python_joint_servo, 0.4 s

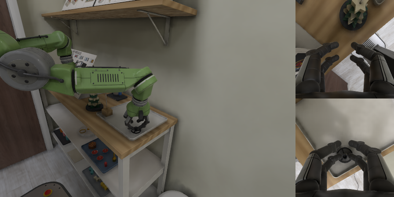R joints 33 -28 69 48 55 -106 36, 440 -323 30, 22 30 -93, 81 -59 0, 15, tips 18 -15 147, 18 17 146, -18 17 147, -18 -16 147. L joints -16 -49 79 73 44 -115 95, 391 83 100, 11 -13 -98, -77 -64 0, 27, tips 18 21 147, 18 -21 147, -18 -21 147, -18 22 147. Torso joints 772. Base. Camera 19 -691 403, 74 54 -40, 61 -79 7
right.servo_j([0.581, -0.483, 1.203, 0.831, 0.965, -1.855, 0.627])
right.gripper.move(0.015)
right.move_thumb(0.018, -0.015, 0.147)
right.move_index(0.018, 0.017, 0.146)
right.move_middle(-0.018, 0.017, 0.147)
right.move_ring(-0.018, -0.016, 0.147)
left.servo_j([-0.278, -0.856, 1.370, 1.268, 0.762, -2.003, 1.651])
left.gripper.move(0.027)
left.move_thumb(0.018, 0.021, 0.147)
left.move_index(0.018, -0.021, 0.147)
left.move_middle(-0.018, -0.021, 0.147)
left.move_ring(-0.018, 0.022, 0.147)
torso.move(0.772)
base.move(0.000, 0.000, 0.000)

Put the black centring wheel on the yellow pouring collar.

right.servo_j([0.581, -0.482, 1.202, 0.829, 0.966, -1.855, 0.627])
right.gripper.move(0.005)
right.move_thumb(0.018, -0.008, 0.145)
right.move_index(0.018, 0.009, 0.144)
right.move_middle(-0.018, 0.009, 0.145)
right.move_ring(-0.018, -0.008, 0.145)
left.move_index(0.018, -0.022, 0.147)
left.move_middle(-0.018, -0.022, 0.147)
left.move_ring(-0.018, 0.022, 0.146)
